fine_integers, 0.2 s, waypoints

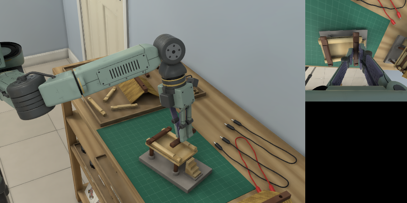R 613 -477 133, 8 -24 -97, 29 -92 26, 14. Base. Camera 159 -1139 779, 39 73 -56, 88 -47 1
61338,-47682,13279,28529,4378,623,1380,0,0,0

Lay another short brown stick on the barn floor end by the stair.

60844,-49218,12279,28429,4498,596,1224,-5,-1,0
